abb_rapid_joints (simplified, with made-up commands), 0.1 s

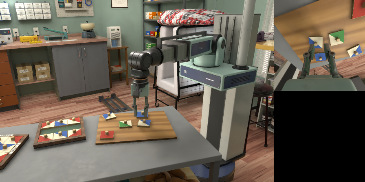R joints -20 90 80 80 0 -90 -33, 631 214 69, 0 0 -100, 81 -59 0, 31. Torso joints 582. Base. Camera 1031 948 475, -44 -83 -34, -88 47 -3
MoveAbsJ [-20.3,90.4,79.8,79.8,-0.2,-90.4,-33.4], v10, fine, tool0;
g_MoveTo 31.1;
Set_torso [582.2];
Set_base [0.0,0.0,0.0];

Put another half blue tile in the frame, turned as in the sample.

MoveAbsJ [-20.9,89.9,73.9,73.9,0.2,-90.0,-31.7], v300, fine, tool0;
Set_base [0.0,0.2,0.0];
